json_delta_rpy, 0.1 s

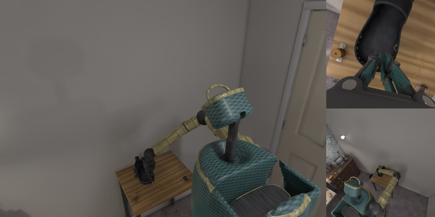R 708 171 127, 19 3 -98, 13 -99 0, 12. Camera -470 522 1313, 82 -35 -45, -42 -91 -5

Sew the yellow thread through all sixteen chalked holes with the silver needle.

{"arm": {"position": {"x": -6.5, "y": -1.2, "z": 2.8}}}
